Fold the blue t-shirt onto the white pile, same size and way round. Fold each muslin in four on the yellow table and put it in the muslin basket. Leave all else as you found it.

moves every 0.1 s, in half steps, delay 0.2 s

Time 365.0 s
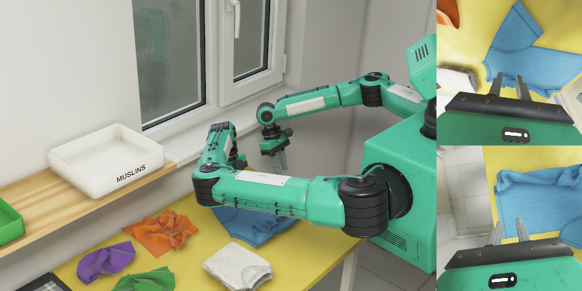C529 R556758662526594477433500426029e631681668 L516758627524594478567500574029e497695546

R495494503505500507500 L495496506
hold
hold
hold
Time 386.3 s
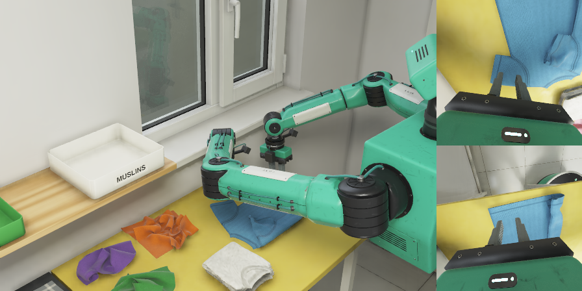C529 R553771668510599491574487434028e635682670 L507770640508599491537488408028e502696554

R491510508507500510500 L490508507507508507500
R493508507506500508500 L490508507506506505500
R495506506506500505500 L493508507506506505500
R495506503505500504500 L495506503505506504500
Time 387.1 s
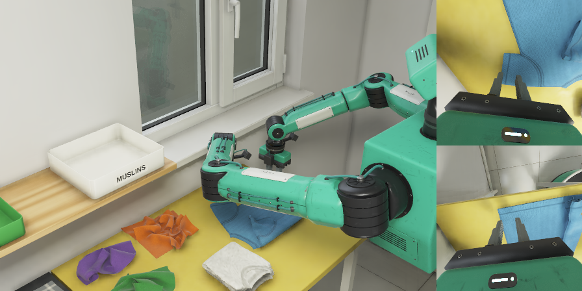C529 R550775672500600500574500433028e636683670 L503774644500600500528499404028e502697553

L502498499501500502500
R502500499 L502502499
R500506500e492504496 L501506497
R500514500e491506494 L501512497
R500518500 L502518499
R503522501 L502520499
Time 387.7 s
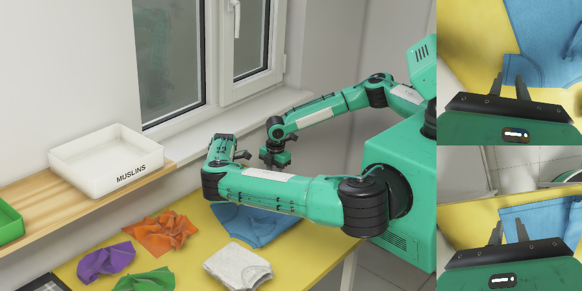C529 R550775672500600500574500433028e636683670 L503775644500600500528500404028e502697553

R501522502 L502522499
R500518500 L500518500
R500514500 L502514499
R500508500 L501508497
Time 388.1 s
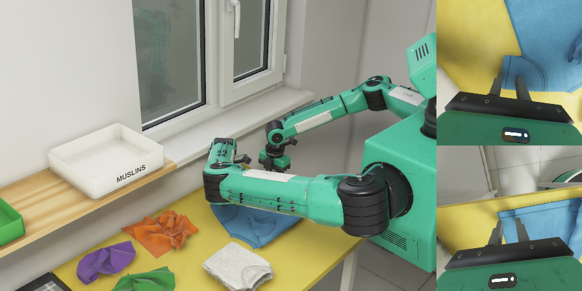C529 R550780673501600500574499433028e635686669 L503779644500600500528500404028e503700554

R502502499
L501502497
hold
hold
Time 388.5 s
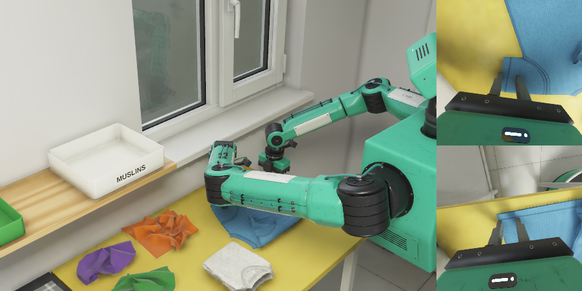C529 R550782673500600500574500433028e634687669 L503781644500600500528500404028e504701554

R502502499500500500493 L501502497500500500493
hold
R501502497500500500493 L501502497500500500493
hold
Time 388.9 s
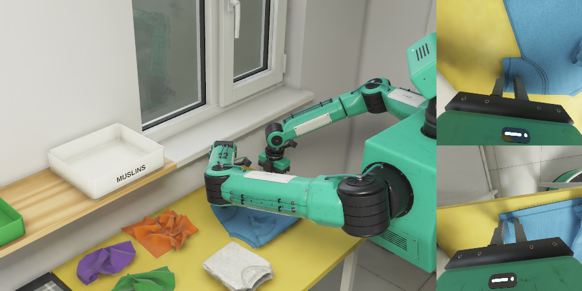C529 R550782673500600500574500433021e634687669 L503781644500600500528500404021e504701554

R501502497500500500495 L501502497499500498495
hold
R502502499501500502497 L501502497500500500497
hold
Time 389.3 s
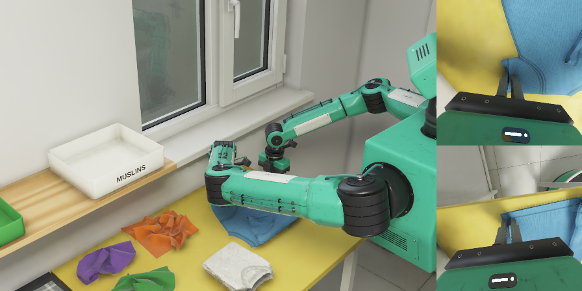C529 R550782673500600500574499433009e634687669 L503781644500600500528500404008e504701554

R503502498500500500497 L501502497500498500497
hold
R502502499 L501502497500500500500
hold
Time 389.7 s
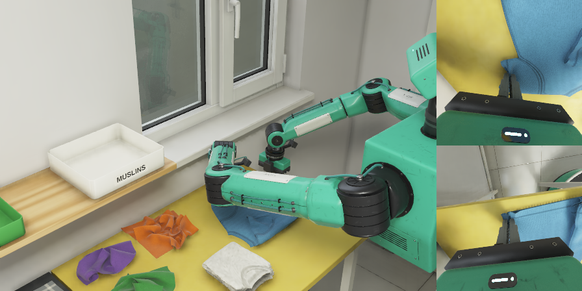C529 R550782673500600500574500433003e635687669 L503781644500600500529500404003e504701554

hold
R502502499500500500504 L501502497500500500504
hold
hold
hold
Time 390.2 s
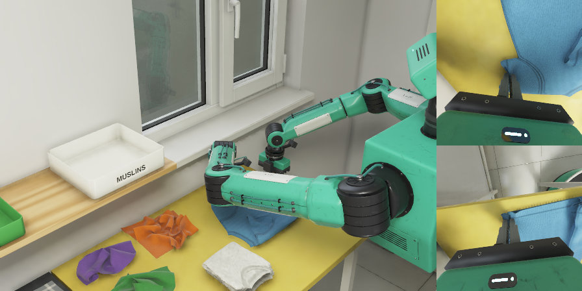C529 R550782673500600500574500433003e635687669 L503781644500600500528500404004e504701554

hold
R502500496501500502500 L502496496501496502500
R502498496504500502500 L504490495502494503500e494490499
R503494498505500504500 L504484495503492505500
R503492498503500505500 L504478495505492504500
R503490498503500505500 L507476493505490504500
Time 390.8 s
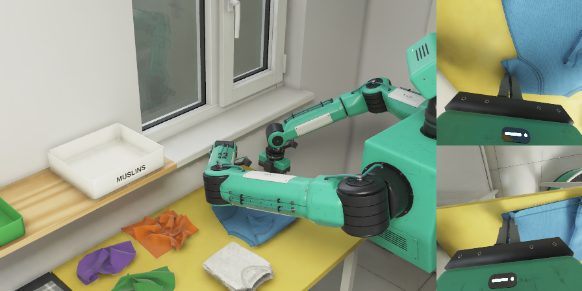C529 R550782673499600501574501433003e635687669 L504781644499600501530501405004e503700553

R504490495505500507500 L506474491505488504500
R504490495506500505500e507486503 L508474490505488507500
R504490495506500505500 L510474490505488507500
R504488495505500507500 L512472489506488505500
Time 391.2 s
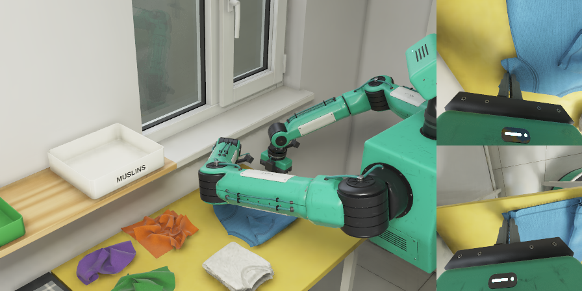C529 R551781672495600504574506433003e638685671 L505776643495600505537506407004e500697550

R507488495506500508500 L515470487507486507500
R507488493507500507500 L516470484507484507500
R507488493507500507500 L518472483507484507500
R508488494507500507500 L519472482507484507500
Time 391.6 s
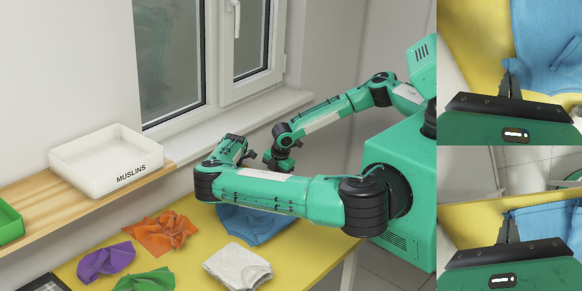C529 R551779672490599508574513433003e640682672 L507770641489599508546512412004e497693547

R508488494508500509500 L521472481506484508500
R509488492508500509500 L522472480507484510500e493480493
R510490490507500507500 L525474476508484509500
R510490490507500510500 L525478476508484509500
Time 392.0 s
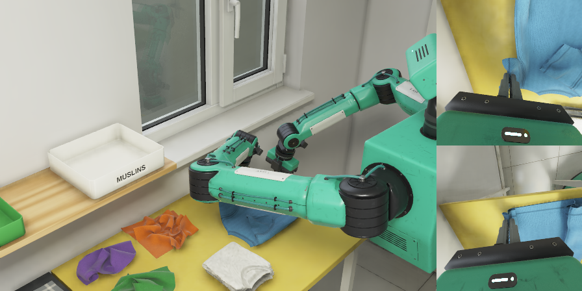C529 R553776671485598514573521434003e644680673 L511764637482598512555520419004e494690544

R508490490507500510500 L526480475508482509500
R510492490508500509500 L528484474508482509500
R510492490508500509500e506494501 L528486474508482509500
R512494489508500509500 L528490474508482509500
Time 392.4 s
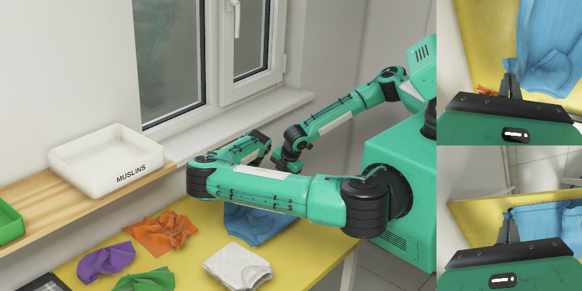C529 R555775669478596519571529436003e648679674 L516759632473595515563529428004e492687541

R512496489508500509500 L530494472507482510500
R512500489508500509500 L530500472506482508500
R509498492508500509500 L526500475508482509500
R510500490507500507500 L525504476508484509500
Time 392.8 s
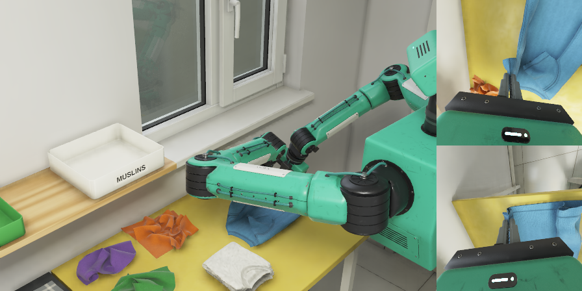C529 R557774667472593525569538438003e651678675 L522757626464592517570538440004e492686541

R510500490507500510500 L525506476508484509500
R509500492507500510500 L524508479508484509500
R507502493508500509500 L522512480507484510500
R507502493507500507500 L519514482506484508500
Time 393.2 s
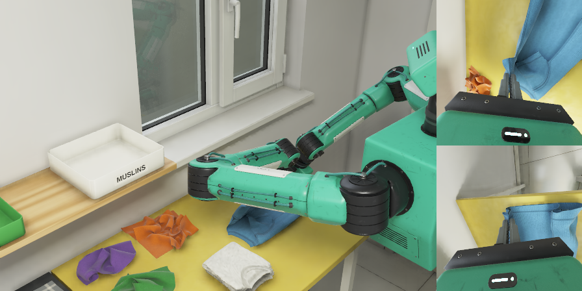C529 R559774665466589530566545440003e654680676 L528758621456588517574546452004e494688543

R507504493507500507500 L518516483507484507500e512518518
R505504494507500507500e503510501 L516518484507484507500e512520518
R505504494506500508500 L514518485507486507500e512520514
R503500493506500508500 L511516488507486507500
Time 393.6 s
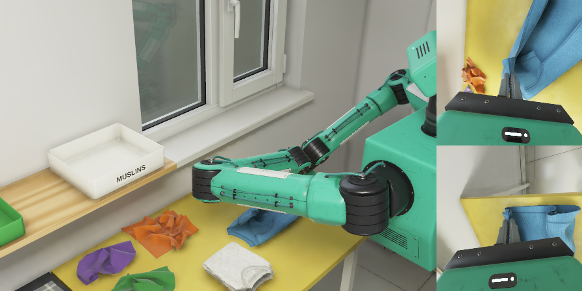C529 R561775664461585535563552443003e657683676 L532762618449585516577553464004e496692546

R504506495506500505500 L509518489507488507500
R502506496506500505500 L509518492505488507500
R504506495506500505500 L509518492505488507500
R504504495505500507500 L507516493506490505500
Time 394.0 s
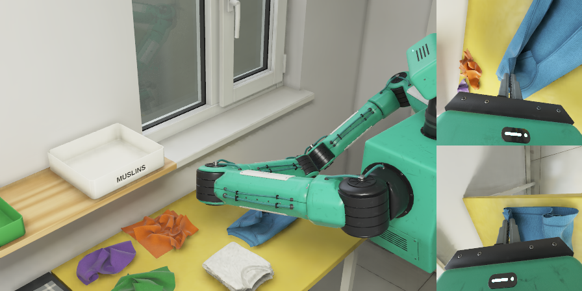C529 R561776663457581539560558445003e658685676 L535766615443581515577559475004e499697548

R502502496503500505500 L503514493506492505500
R501502497505500504500 L504514495503492505500
R502502499 L502512496502494503500
R502500499502500503500 L501504497503496501500
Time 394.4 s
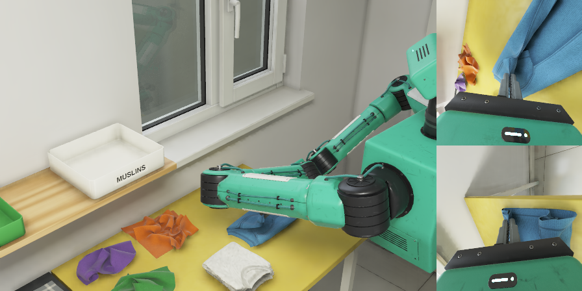C529 R562777663454578541558562447003e659688676 L536770614438578513576563483003e501701550

R499498498501500502500 L501500497
R499498498
hold
hold
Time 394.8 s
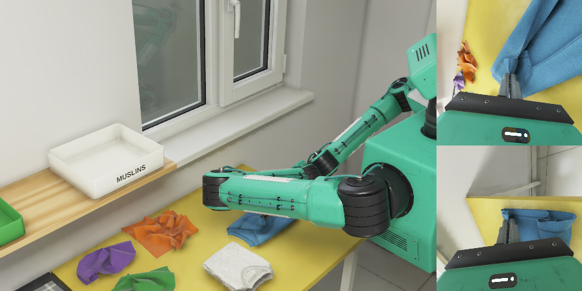C529 R562778663452577543557564448003e660689676 L536772614437577512575564486003e502703551

hold
R501498497500500500521 L501498497500500500522
hold
hold
hold
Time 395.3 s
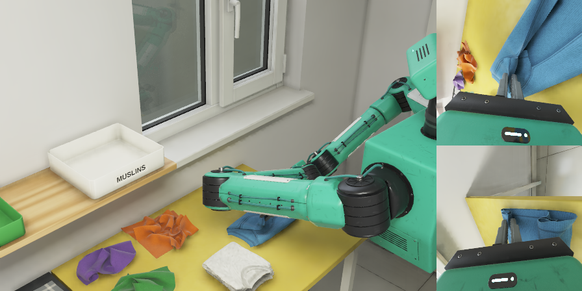C529 R562778663453577543557564448018e660689676 L536772614437577512576564486018e502703551

hold
hold
R502498496499500498500 L503498498
R507498493497500495500 L507500495499500496500
R510498490495500493500 L511500495500500493500
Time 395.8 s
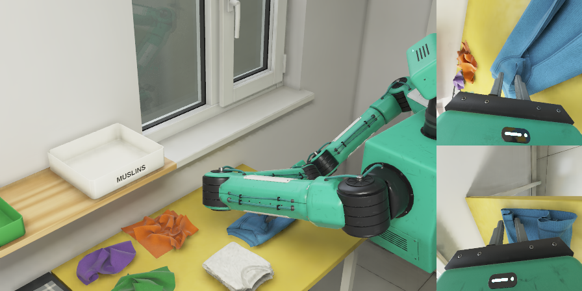C529 R562778663452577543557564448024e660689676 L536772614437577512576564486025e502703551

R513500487493500493500 L513500494499500491500
R514500485490500490500 L515500494498500489500
R516500484489500488500 L517500493497500488500
R515500483488500486500 L517500493498500487500
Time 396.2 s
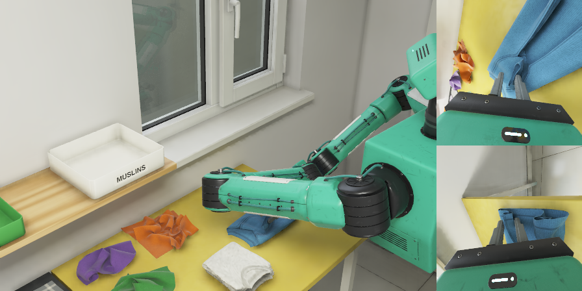C529 R564778661456580540560559446024e660687676 L538772613441580511578560486025e502703550

R516498484487500485500e486474500 L520500494497500485500
R513498487486500483500e486476500 L521500495497500485500
R511498488486500483500e484482499 L519498496498500482500
R509498492487496485500e487482499 L519498499500496483500
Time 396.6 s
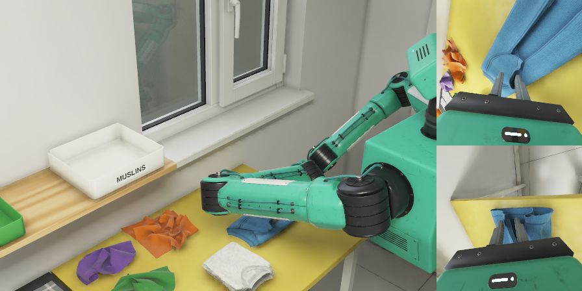C529 R567779658464588532565548441024e658683676 L542772612449586509584552484025e501705548

R505494497490490485500 L520498501503492486500
R504490499493482486500 L520496501505488489500
R504482502495478486500 L519488504509484492500e504506502
R504476502497476485500 L521484505510482490500e501502502
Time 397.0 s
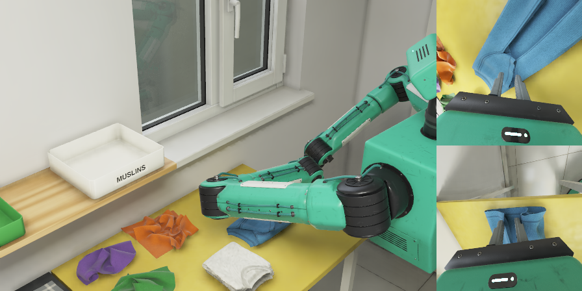C529 R569778656474594522572534439024e656679676 L546772612459591508590541487025e501707547

R503472501497474485500 L521480505509482489500
R503472501497474485500 L521478505509482489500
R503472501497474485500 L521476505510482490500
R503476501497474488500 L522474507510482490500
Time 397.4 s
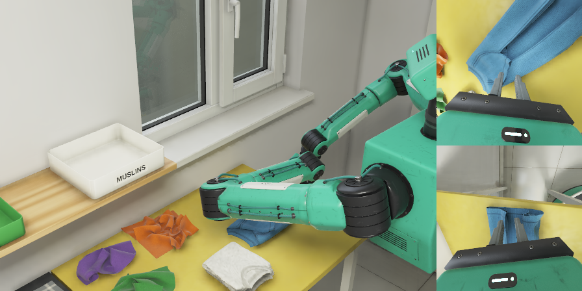C529 R570774657482597515585523453024e655673676 L551769614465593509594535501025e501708547

R503480501495472489500 L523472509511480488500
R503488501496470491500e491488497 L521474510511480488500
R501490502497470492500 L520474511510480490500
R499492503495470493500 L521478512510482490500
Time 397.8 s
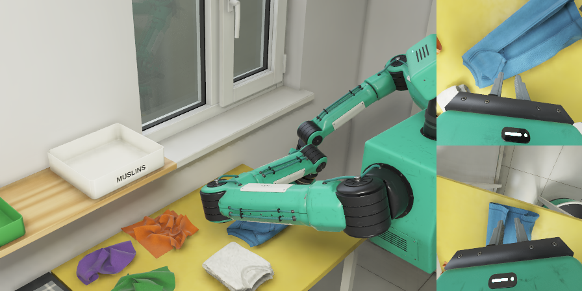C529 R570769658489599509595513471024e654669675 L555764616472595512595526517025e502709547

R501492504494470495500 L525482515511482488500
R501494504494470495500 L526488516509480489500
R498494504495470496500 L524492517508482490500e516506513
R496494505495470496500 L524496520505482494500
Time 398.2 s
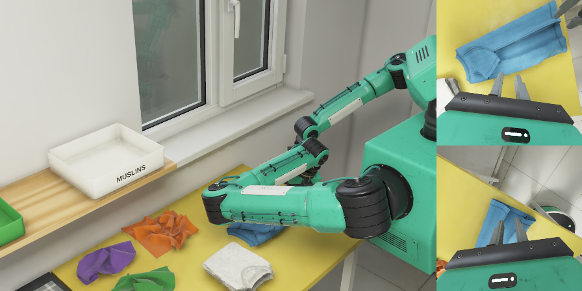C529 R570767659493600503600508494024e654668675 L560759619478596515593516533025e504712548

R496492505497470495500 L523498523504484495500
R496494505495470493500 L524502525501484494500
R495494506494470495500 L525502526501484494500
R495494506495472496500 L525502529502486496500
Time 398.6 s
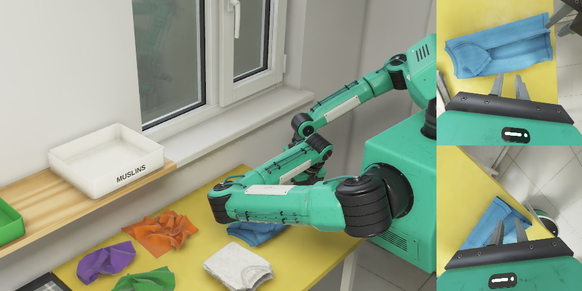C529 R569766660496600497598504517024e653668675 L565759624481597516588509546025e508714552

R495496506497474495500 L524502532502486496500
R495496506497474495500e479502495 L524502532501486497500
R493496507495474496500 L523504530501486497500e531504527
R493494507495476496500 L523504530502486496500e529500524
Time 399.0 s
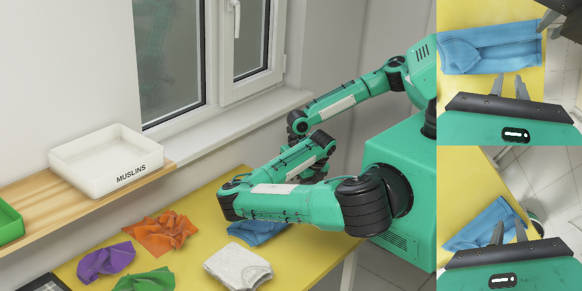C529 R568766662501600493593502538024e651670675 L571760630483598514583506556025e514716558

R493496505498476497500 L523504530502488496500
R493498505498478497500 L522508529502488496500
R495496506498480497500 L519506528502490496500
R495496506498482497500 L518506526501490497500
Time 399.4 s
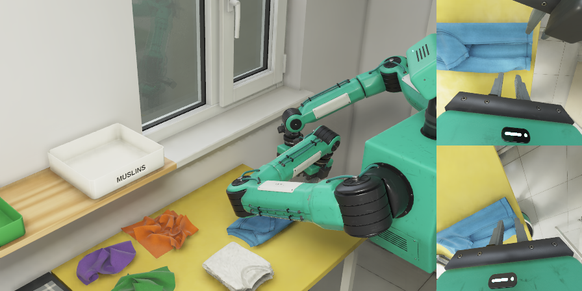C529 R567765664506599490584500555024e648670674 L576761638484598513576504564025e521717564

R493498505498482497500 L516506528501490497500
R495498503498484497500 L517506525501492497500
R495498503498486497500 L514506520501494497500
R497498502499488498500 L511504516503494498500
